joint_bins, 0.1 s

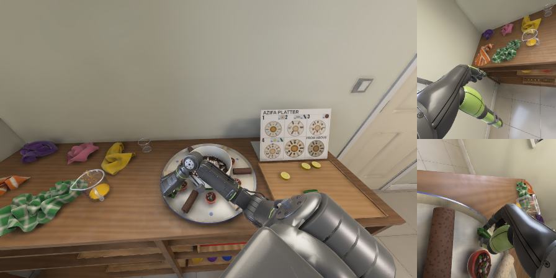R joints 19 24 -15 102 55 -82 -64, 469 -154 26, 28 -4 -96, 12 99 0, 8, tips 16 30 124, 15 61 126, 6 45 66, -10 42 59, -21 41 54. L joints 49 112 -5 108 113 -91 15, 292 441 468, 0 0 -100, -100 0 0, 96, tips 15 12 123, 21 -106 124, 4 -106 125, -13 -107 122, -28 -104 102. Torso joints 461. Base. Head -40 37. Camera 88 -54 614, 61 -51 -60, -64 -77 0

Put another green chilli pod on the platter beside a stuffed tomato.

128 128 128 128 128 128 128 0 128 128 128 128 128 128 128 128 128 128 128 128 128 128 128 128 128 128 128 128 128 128 255 128 128 128 128 128 128 128 128 128 128 128 128 128 128 128 128 128 128 128 128 128
